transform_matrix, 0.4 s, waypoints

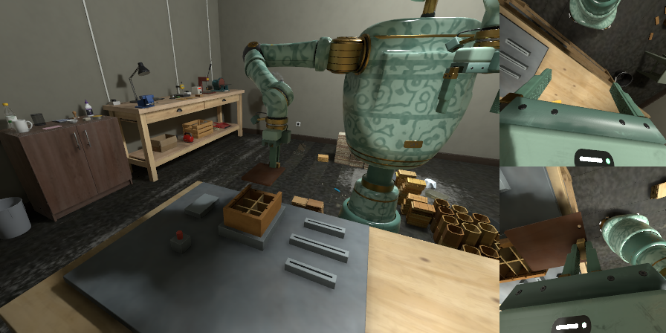R 200 -467 981, 0 -1 -100, -91 42 -1, 13. L 346 -40 1186, 0 0 -100, 0 100 0, 110. Base. Camera 887 -514 1274, -91 -5 -41, -5 100 -1
right matrix: -0.416 -0.909 0.003 0.200 -0.909 0.416 -0.014 -0.467 0.012 -0.009 -1.000 0.981; gripper: 0.013
left matrix: -1.000 0.000 -0.001 0.346 0.000 1.000 0.001 -0.040 0.001 0.001 -1.000 1.186; gripper: 0.110
base: 0.000 0.000 0.000

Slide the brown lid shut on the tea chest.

right matrix: -0.417 -0.909 0.001 0.198 -0.909 0.417 -0.012 -0.437 0.011 -0.006 -1.000 0.957; gripper: 0.000
left matrix: -1.000 0.000 -0.001 0.346 0.000 1.000 0.000 -0.040 0.001 0.000 -1.000 1.187
